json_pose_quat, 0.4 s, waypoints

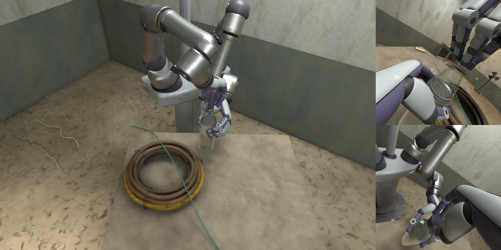R 474 -238 239, -1 0 -100, -24 97 1, 25, tips 16 31 136, 24 72 138, 5 72 138, -13 68 134. L 479 -252 129, 1 -94 -33, -100 -1 -1, 43, tips 17 -17 136, 25 -76 138, 5 -78 138, -15 -82 134. Camera 1031 -720 842, -59 41 -70, 57 82 0
{"right": {"position": [0.474, -0.238, 0.239], "rotation": [0.006, 0.121, -0.993, -0.003], "gripper": 0.025, "thumb": [0.016, 0.031, 0.136], "index": [0.024, 0.072, 0.138], "middle": [0.005, 0.072, 0.138], "ring": [-0.013, 0.068, 0.134]}, "left": {"position": [0.479, -0.252, 0.129], "rotation": [0.404, 0.577, -0.578, 0.413], "gripper": 0.043, "thumb": [0.017, -0.017, 0.136], "index": [0.025, -0.076, 0.138], "middle": [0.005, -0.078, 0.138], "ring": [-0.015, -0.082, 0.134]}}

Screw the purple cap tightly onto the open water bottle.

{"right": {"position": [0.472, -0.238, 0.236], "gripper": 0.010, "thumb": [0.018, 0.049, 0.131], "index": [0.023, 0.061, 0.134], "middle": [0.005, 0.065, 0.135]}, "left": {"position": [0.479, -0.251, 0.127], "rotation": [0.405, 0.577, -0.577, 0.412], "gripper": 0.028, "thumb": [0.017, -0.051, 0.128], "index": [0.023, -0.056, 0.131], "middle": [0.005, -0.067, 0.134], "ring": [-0.015, -0.077, 0.133]}}
